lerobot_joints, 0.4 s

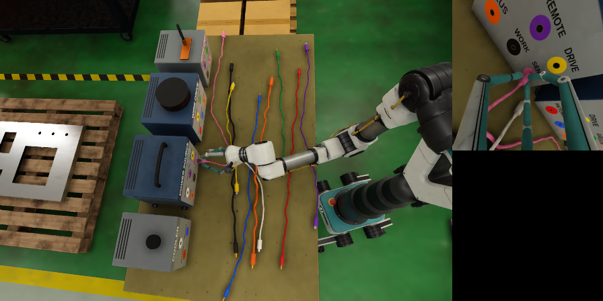R joints 6 3 -4 102 -24 -51 91, 673 -346 54, 82 -30 -49, -8 -90 43, 15, tips 0 -19 199, 8 3 197, -14 6 198. Torso joints 410. Base. Camera 541 17 1089, 2 -34 -94, -96 27 -12
{"j1.pos": 5.7, "j2.pos": 3.1, "j3.pos": -3.5, "j4.pos": 101.6, "j5.pos": -24.4, "j6.pos": -51.0, "j7.pos": 91.1, "grip.pos": 9, "thumb_x.pos": 0.0, "thumb_y.pos": -18.6, "thumb_z.pos": 198.7, "index_x.pos": 7.7, "index_y.pos": 2.6, "index_z.pos": 197.1, "middle_x.pos": -14.0, "middle_y.pos": 6.0, "middle_z.pos": 198.5, "t1.pos": 409.6, "forward.pos": 0.0, "left.pos": 0.0, "turn_left.pos": 0.0}

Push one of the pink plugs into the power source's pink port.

{"j1.pos": 2.3, "j2.pos": 0.3, "j3.pos": -1.4, "j4.pos": 98.0, "j5.pos": -33.6, "j6.pos": -38.1, "j7.pos": 96.6, "grip.pos": 11, "thumb_x.pos": 0.0, "thumb_y.pos": -20.3, "thumb_z.pos": 198.7, "index_x.pos": 9.3, "index_y.pos": 4.1, "index_z.pos": 197.0, "middle_x.pos": -15.1, "middle_y.pos": 6.5, "middle_z.pos": 198.5, "t1.pos": 409.0, "forward.pos": -0.1, "left.pos": 0.2, "turn_left.pos": 0.0}
